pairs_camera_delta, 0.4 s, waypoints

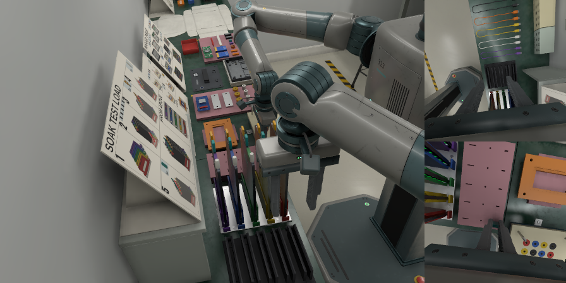R 180 10 1258, 2 76 65, -14 -64 76, 15. L 156 123 658, 11 75 65, -98 17 -4, 60. Camera 893, -11 -75 -65

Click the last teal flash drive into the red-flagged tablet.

R: position x=-4 y=-26 z=-23 rotation rx=-0.1 ry=+0.0 rz=+0.0 grip=-15 | L: position x=+0 y=+0 z=+0 rotation rx=-0.1 ry=+0.0 rz=+0.0
